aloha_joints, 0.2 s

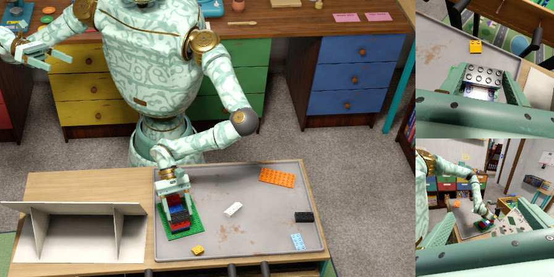R joints 56 42 -18 117 -78 80 -79, 416 -114 475, -7 99 -11, 91 11 39, 110. L joints 81 54 -109 113 55 -109 -20, 497 366 93, 51 56 -65, 73 -68 -1, 62. Torso joints 282. Base. Camera 1378 903 1490, -63 -31 -71, -47 88 2
[1.410, 0.944, -1.911, 1.975, 0.965, -1.902, -0.352, 0.57, 0.982, 0.733, -0.313, 2.038, -1.363, 1.392, -1.385, 1.00, 0.282, 0.000, 0.000, 0.000]

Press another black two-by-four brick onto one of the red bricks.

[1.405, 0.937, -1.911, 1.964, 0.961, -1.898, -0.351, 0.48, 0.982, 0.733, -0.313, 2.038, -1.363, 1.392, -1.385, 1.00, 0.282, 0.000, 0.000, 0.000]
